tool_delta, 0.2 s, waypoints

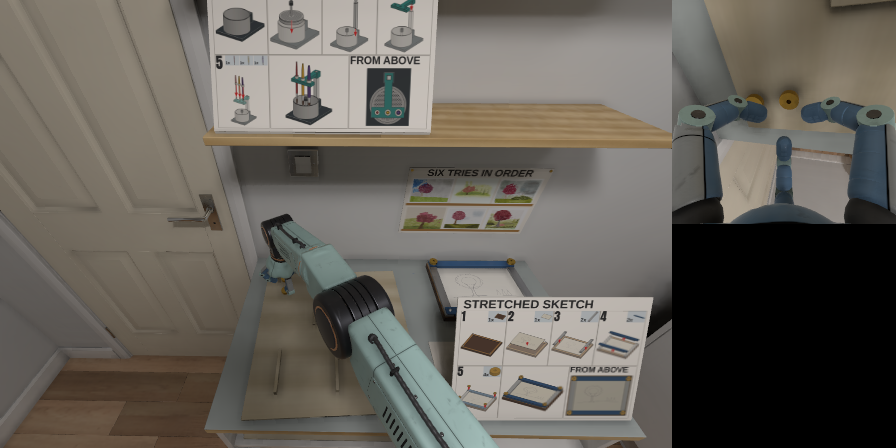R -165 712 589, -8 98 16, -53 9 -84, 39, tips 0 -28 133, 24 14 132, -24 14 133. Base. Camera 771, 0 63 78, 100 0 0

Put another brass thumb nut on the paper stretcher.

R500500511500499500500i501500500m500500500 B500500500
